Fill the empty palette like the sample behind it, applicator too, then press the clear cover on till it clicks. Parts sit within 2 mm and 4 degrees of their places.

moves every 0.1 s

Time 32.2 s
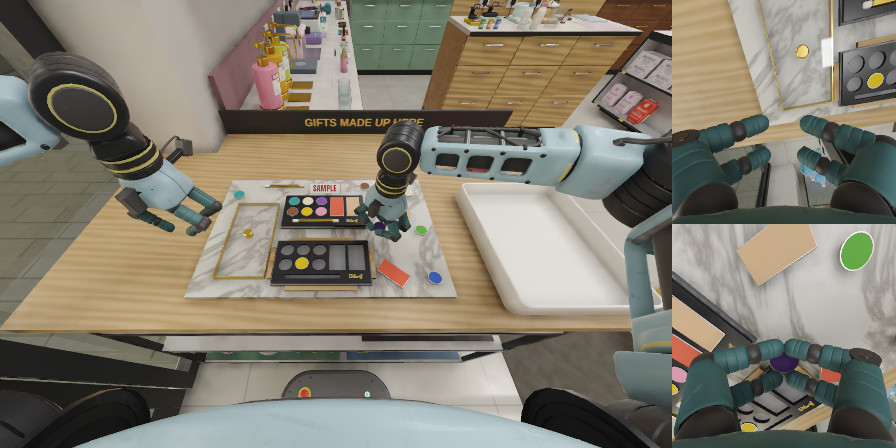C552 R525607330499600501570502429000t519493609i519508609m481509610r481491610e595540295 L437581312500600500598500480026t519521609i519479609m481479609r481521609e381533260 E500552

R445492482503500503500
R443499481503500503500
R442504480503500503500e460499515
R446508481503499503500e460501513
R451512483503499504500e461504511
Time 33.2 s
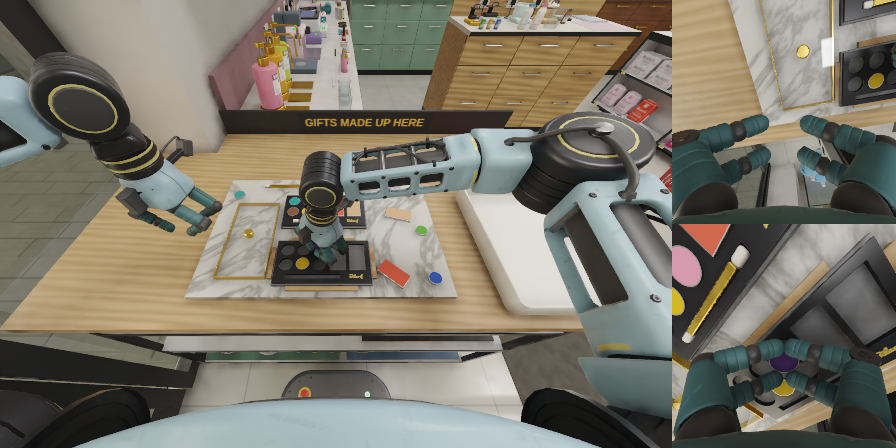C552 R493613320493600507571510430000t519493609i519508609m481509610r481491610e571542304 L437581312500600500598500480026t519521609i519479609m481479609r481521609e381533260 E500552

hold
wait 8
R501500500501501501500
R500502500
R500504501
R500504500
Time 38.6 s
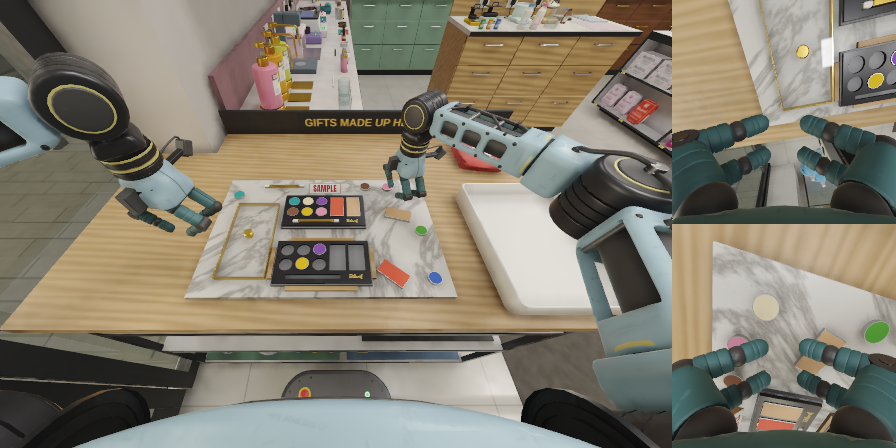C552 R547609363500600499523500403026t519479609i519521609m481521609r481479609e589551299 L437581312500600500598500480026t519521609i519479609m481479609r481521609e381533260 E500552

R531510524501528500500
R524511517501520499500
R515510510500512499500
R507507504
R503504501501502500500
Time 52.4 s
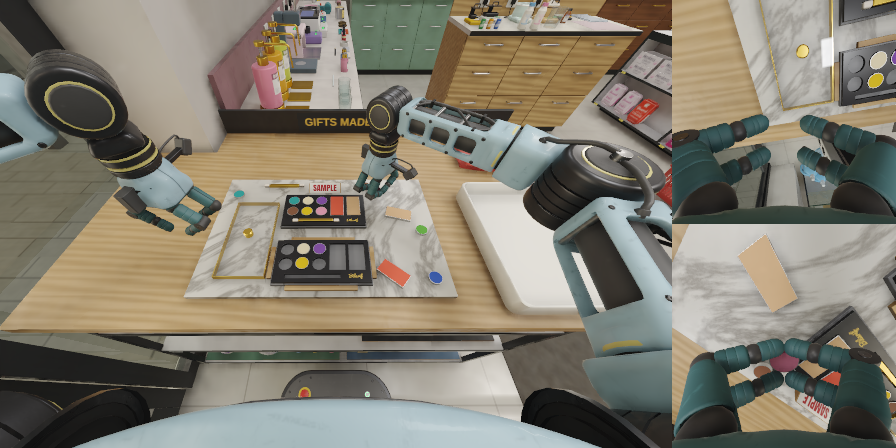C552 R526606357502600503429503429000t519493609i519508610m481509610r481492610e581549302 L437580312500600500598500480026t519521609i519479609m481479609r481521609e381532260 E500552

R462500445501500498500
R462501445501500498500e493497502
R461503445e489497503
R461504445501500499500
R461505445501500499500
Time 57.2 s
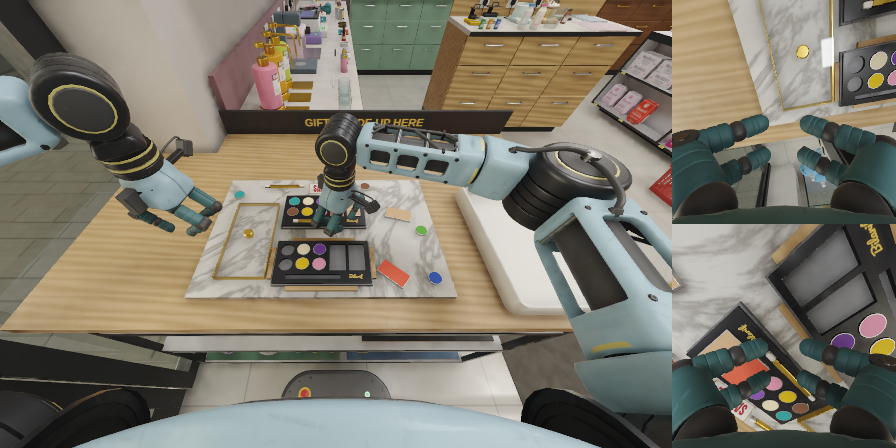C552 R505607337501600502440502420027t519479609i519521609m481521610r481479609e574551304 L437581312500600500598500480026t519521609i519479609m481479609r481521609e381532260 E500552

R529503559501491500500e495500500
R529504558502491500500e490503502
R529506558502491500500e483504503
R528507557502491500500e475504503
R526509553501492500500
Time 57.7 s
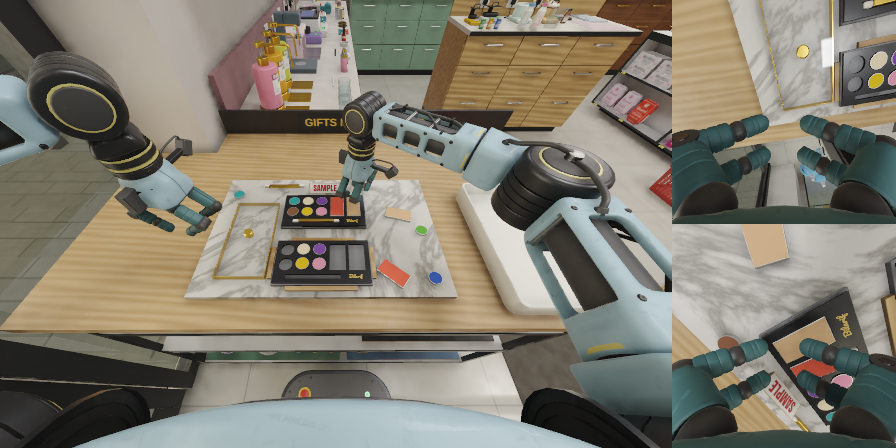C552 R517609362500600502451502413027t519479609i519521609m481521610r481479609e569551304 L437581312500600500598500480026t519521609i519479609m481479609r481521609e381532260 E500552

R523511546502493500500
R517512533502495500500
R511511520
R505507509
hold
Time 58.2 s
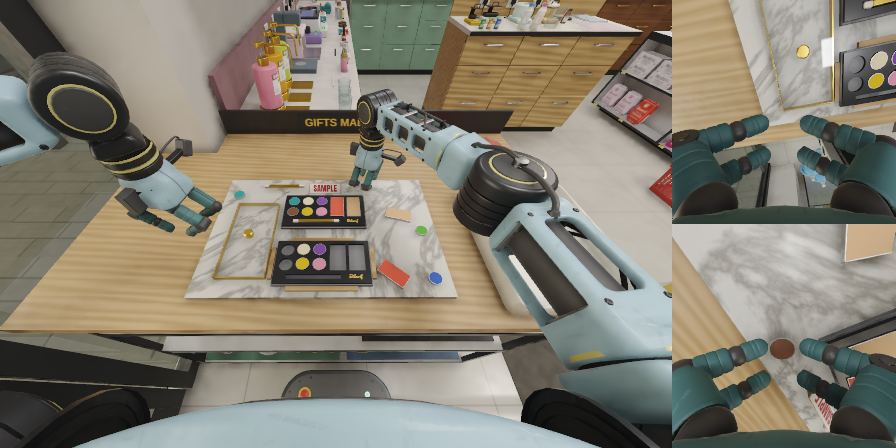C552 R524613376499600503457502410027t519479609i519521609m481521610r481479609e557554305 L437581312500600500598500480026t519521609i519479609m481479609r481521609e381532260 E500552

hold
hold
hold
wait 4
R502499497
hold
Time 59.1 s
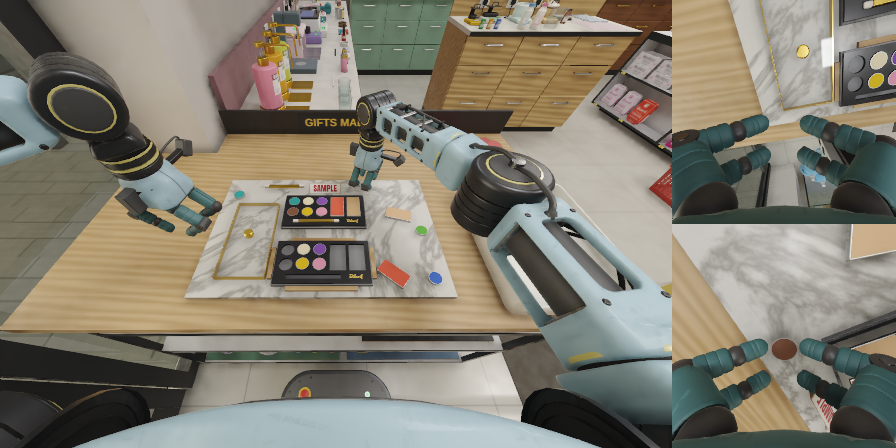C552 R524613376500600503457503410027t519479609i519521609m481521610r481479609e557554305 L437581312500600500598500480026t519521609i519479609m481479609r481521609e381532260 E500552

hold
hold
hold
R501505498499499500500t500505500i500495500m500494500r500505500
R502509498
R502513498t500505500i500495500r500505500
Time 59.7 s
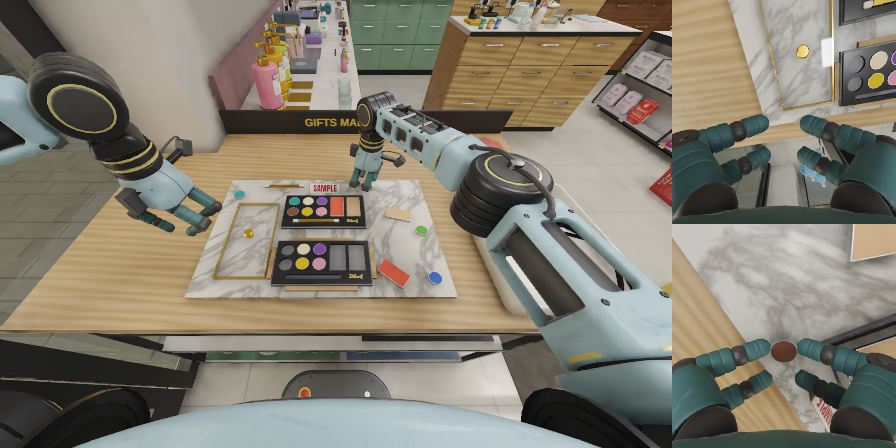C552 R524615376500600503458502409021t519482609i519518609m481517610r481482609e556555305 L437581312500600500598500480026t519521609i519479609m481479609r481521609e381532260 E500552

R502512498t500505500i500495500m500494500r500505500
R501509498t500505500i500495500m500495500r500505500
Rt500505500i500495500m500495500r500505500
R501501498t500505500i500495500m500494500r500505500
Rt500505500i500495500m500495500r500505500
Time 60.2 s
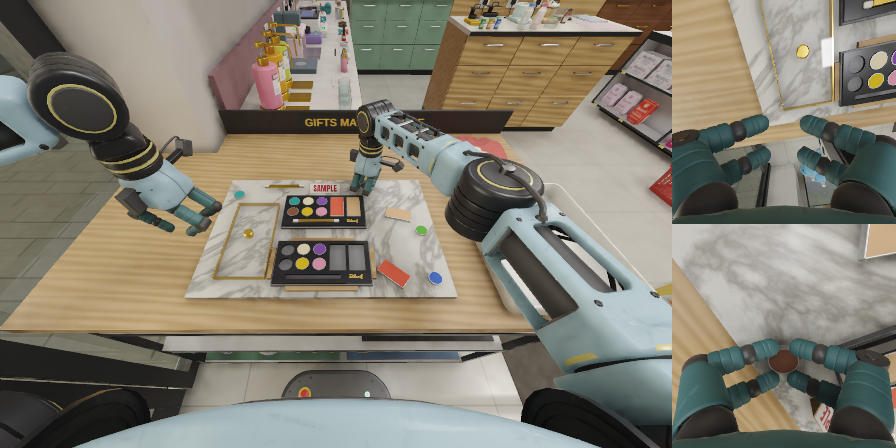C552 R524618376500600502458502409007t519489609i519512609m481510610r481488609e555557304 L437581312500600500598500480026t519521609i519479609m481479609r481521609e381532260 E500552

Rt500505500i500495500m500494500r500505500
Rt500506500i500495500r500505500
Rt500503500m500498499r500503500
Rt500502498i500498498m500497497r500503498
R501499498t500503498i500497498m500496497
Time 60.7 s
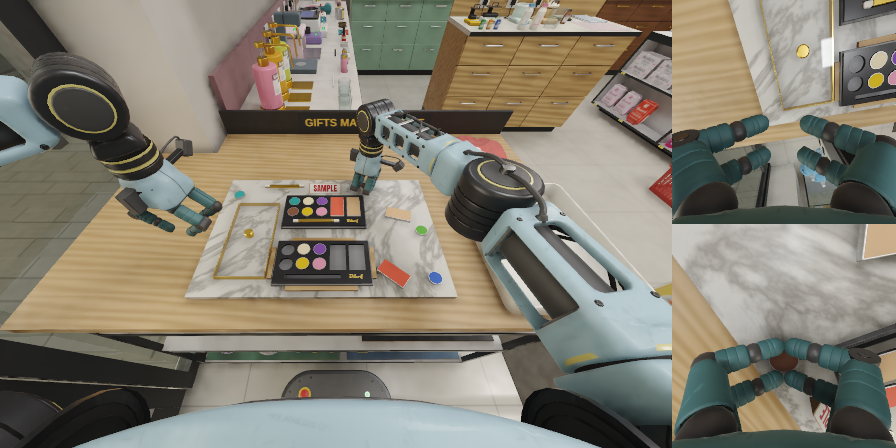C552 R524618376500600503458502409000t519492611i519508610m481508611r481492610e555556305 L437581312500600500598500480026t519521609i519479609m481479609r481521609e381532260 E500552

R501493498
R499483494r500503498
R494472488500501500500
R484469476500503500500
R474474463501506499500e526486501
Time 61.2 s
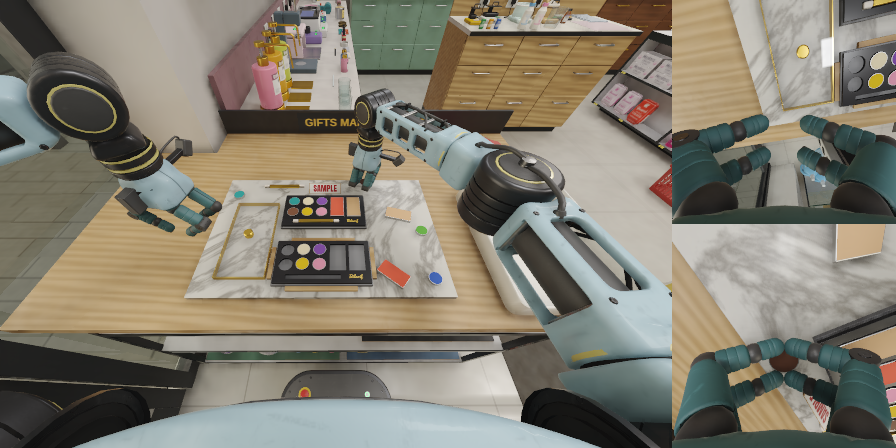C552 R522611373500600503457502410000t519493610i519508610m481508610r481492610e560553305 L437581312500600500598500480026t519521609i519479609m481479609r481521609e381532260 E500552

R466482452501507499500e523489499
R462490446501508499500e516492499
R460495444500508499500e506494499
R460498444500509499500
R460500444500509499500
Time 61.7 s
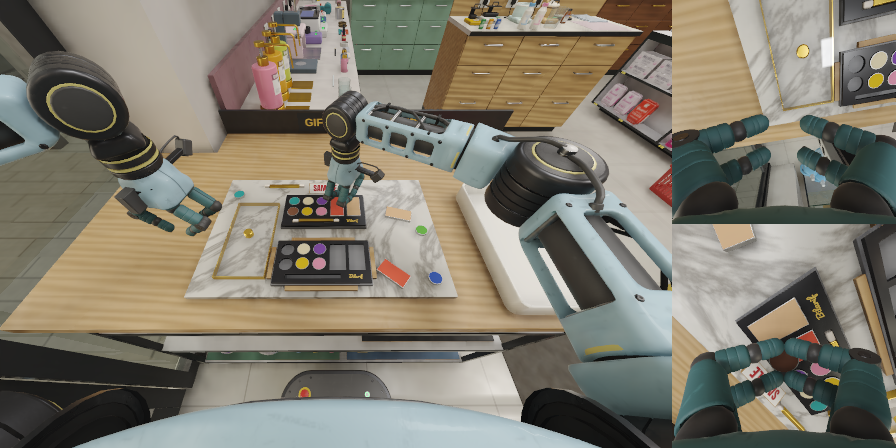C552 R506606353502600505447506415000t519493610i519508610m481508610r481492610e567549305 L437581312500600500598500480026t519521609i519479609m481479609r481521609e381532260 E500552

R459502444501509499500
R459503445501508499500
R459504445501508499500
R460505445500508499500
R460506445500508499500e468502499
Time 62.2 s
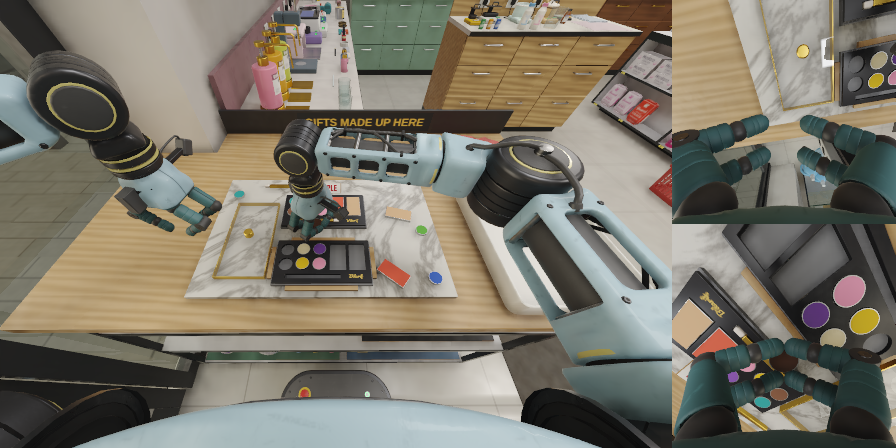C552 R489607330505600507437509423000t519493610i519508610m481508610r481492610e560549305 L437581312500600500598500480026t519521609i519479609m481479609r481521609e381532260 E500552

R462507448500508499500e466502497
R465509452501507499500e467503497
R473511462501506499500e472505496
R482511473e480505497
R491508485500502500500
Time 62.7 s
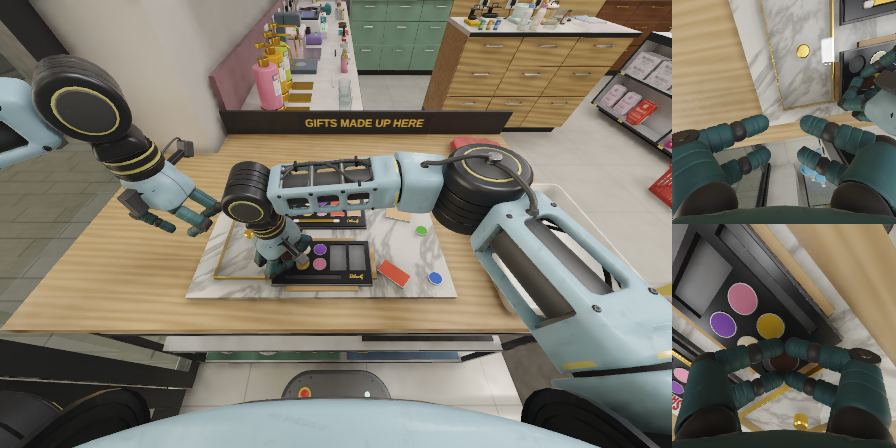C552 R475612312508599508430511429000t519493610i519508610m481508610r481492610e547551304 L437581312500600500598500480026t519521609i519479609m481479609r481521609e381532260 E500552

hold
R499501497
hold
hold
hold
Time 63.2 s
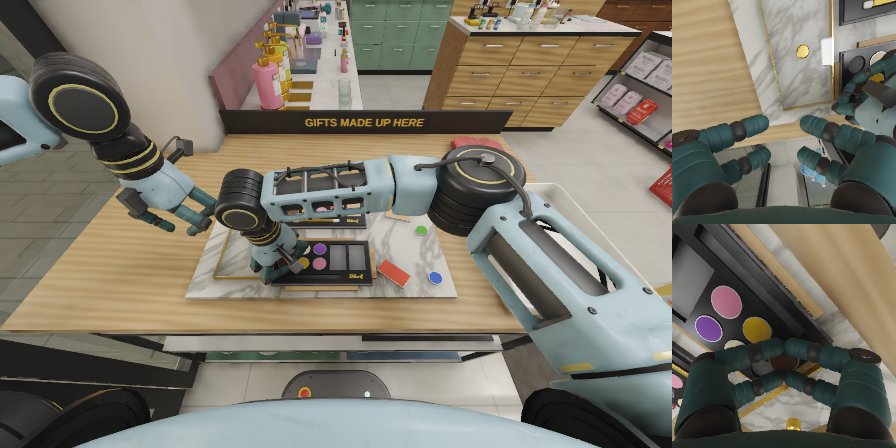C552 R474613310508599507430511430000t519493610i519508610m481508610r481492610e546551303 L437581312500600500598500480026t519521609i519479609m481479609r481521609e381532260 E500552

hold
hold
hold
hold
R501500500
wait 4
R501501500
R502503501500500501500
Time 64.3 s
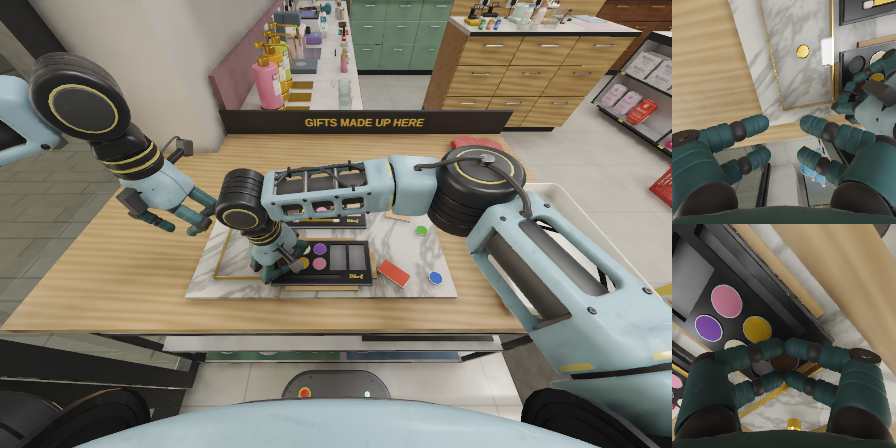C552 R474613311508599507430511430000t519493610i519508610m481508610r481492610e546551303 L437581312500600500598500480026t519521609i519479609m481479609r481521609e381532260 E500552

R502504501
R501504500
R501503499499500501500
R501503499498500502500
R501503499497500504500
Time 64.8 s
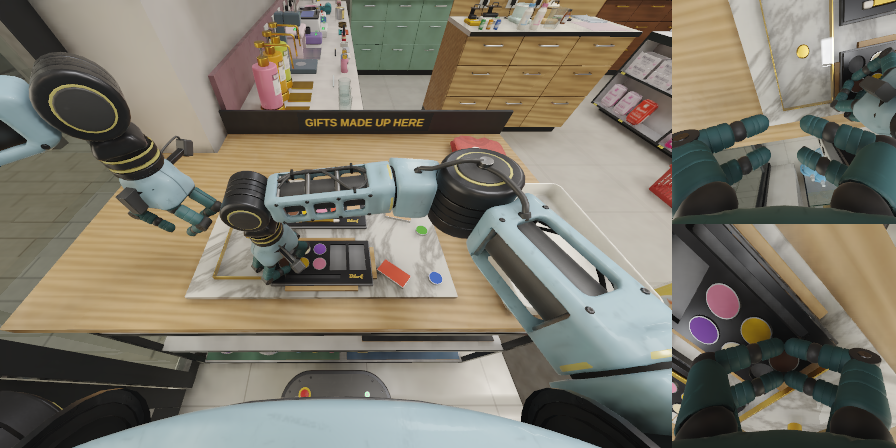C552 R474615311507600506430509430000t519493610i519508610m481508610r481492610e547553304 L437581312500600500598500480026t519521609i519479609m481479609r481521609e381532260 E500552

R501502500496500505500
R501501499496500504500
hold
R501500499
hold
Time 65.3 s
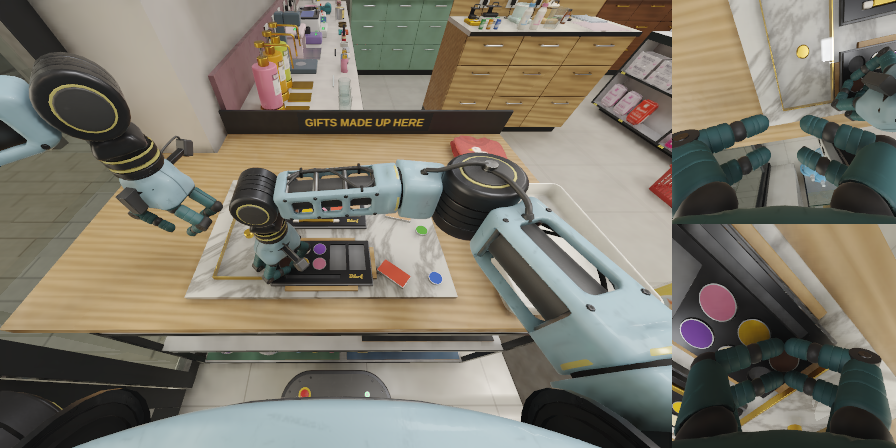C552 R474615311502600502429503429000t519493610i519508610m481508610r481492610e549554304 L437581312500600500598500480026t519521609i519479609m481479609r481521609e381532260 E500552

hold
Rt500501498i500499498m500498498r500501498
R501498499t500493499i500506499m500505499r500494499
R501497499t500485500i500514500m500514500r500486500
R501495499t500483500i500516500m500517500r500484500
R502491499
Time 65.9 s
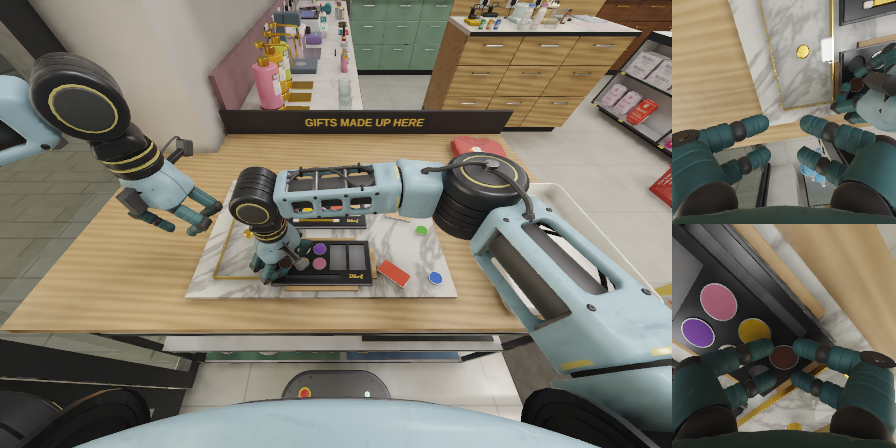C552 R474615311502600502429503429022t519480610i519518610m481518610r481482610e549554304 L437581312500600500598500480026t519521609i519479609m481479609r481521609e381532260 E500552

R504487499
R515481498r500497500
R528479496500499501500
R545482495
R558488494499498500500e555494501
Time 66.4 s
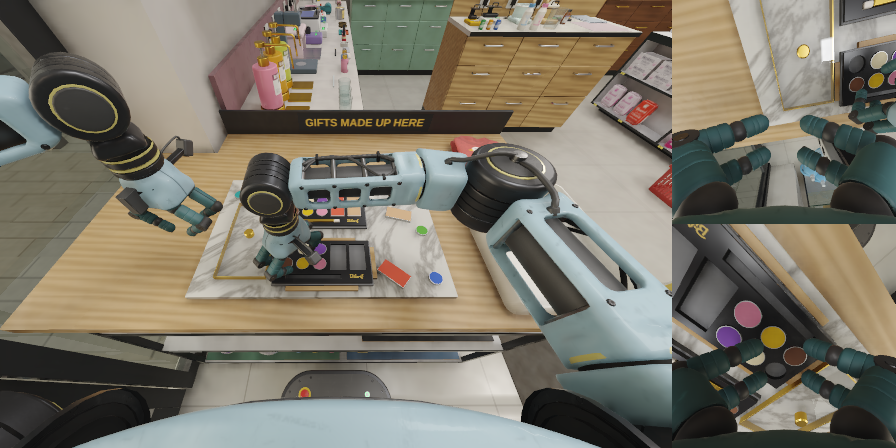C552 R481608310501600502430502429034t519475610i519525610m481525610r481475609e558551305 L437581312500600500598500480026t519521609i519479609m481479609r481521609e382532260 E500552

R565495493499497500500e562496497
R567499492e564497491
R568502492499497500500
R568503492498497499500
R568505492498497499500
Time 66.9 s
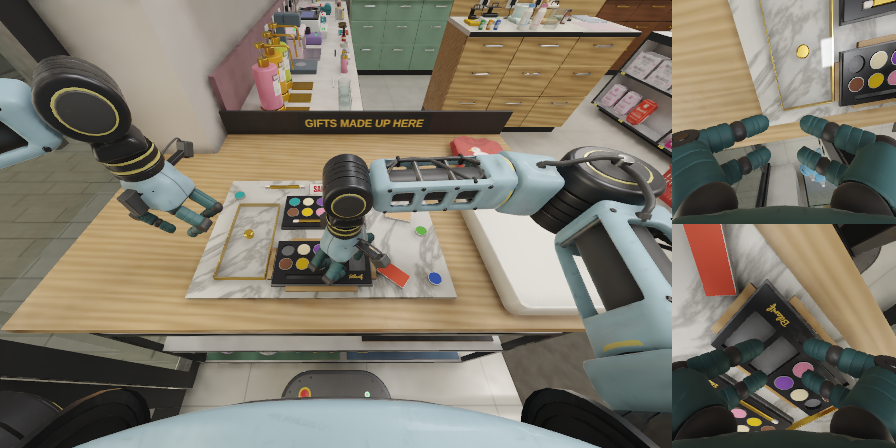C552 R508607308500600502433501426034t519475610i519525610m481525610r481475609e585551301 L437582312500600500598500480026t519521609i519479609m481479609r481521609e381533260 E500552

R567507492498497499500
R562510493499497499500
R554511494
R539512495
R524511496499499499500
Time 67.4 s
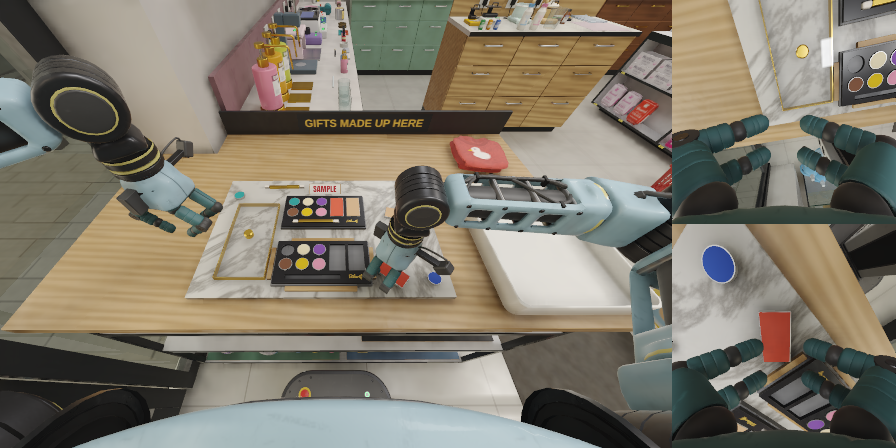C552 R532611305500600500435500424034t519475610i519525610m481525610r481475609e606553288 L436582313500600500598500480026t519521609i519479609m481479609r481521609e381533260 E500552

R512508497
hold
R502501499500500500500
hold
hold
